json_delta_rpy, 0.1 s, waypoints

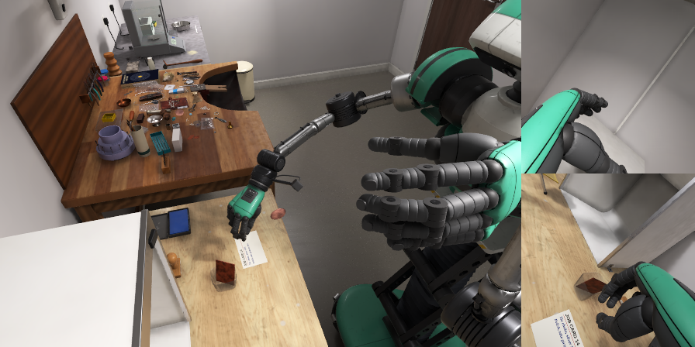R 594 -124 112, 24 14 -96, 69 67 27, 12, tips 15 33 124, 24 60 125, 6 61 125, -10 41 65, -22 39 59. L 499 265 660, 86 -50 -11, -51 -80 -31, 96, tips 15 12 123, 21 -106 124, 4 -106 125, -13 -107 122, -28 -104 102. Camera 645 467 854, -13 -74 -66, -97 22 -5

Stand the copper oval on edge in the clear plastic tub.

{"right": {"position": {"x": -38.4, "y": -35.3, "z": -11.0}, "rotation": {"roll": 3.5, "pitch": -3.0, "yaw": -4.1}, "grip": 0.12, "thumb": {"thumb_x": 0.1, "thumb_y": -0.2, "thumb_z": 0.0}, "index": {"index_x": 0.0, "index_y": 0.1, "index_z": 0.0}, "middle": {"middle_x": 0.0, "middle_y": 0.3, "middle_z": 0.0}, "ring": {"ring_x": 0.0, "ring_y": -1.0, "ring_z": 1.0}, "little": {"little_x": 0.3, "little_y": 0.0, "little_z": 0.1}}, "left": {"position": {"x": 0.2, "y": 0.8, "z": -0.2}, "rotation": {"roll": -0.1, "pitch": 0.2, "yaw": 0.2}}}
